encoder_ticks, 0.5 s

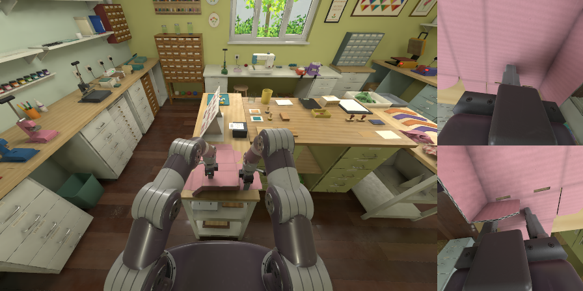R joints -4 56 -4 103 0 24 -85, 481 -156 15, 0 0 -100, 100 -2 0, 60. L joints -17 54 17 70 0 39 -75, 527 49 15, 0 0 -100, -100 2 0, 0. Torso joints 771. Base. Camera 22 0 769, 72 0 -70, 0 -100 0
1997,2687,2005,3223,2053,2325,1081,60,1858,2660,2242,2844,2049,2495,1198,0,771,0,0,2048

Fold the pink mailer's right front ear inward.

1998,2692,2006,3220,2053,2320,1080,60,1861,2590,2249,2895,2051,2511,1194,40,770,0,0,2048
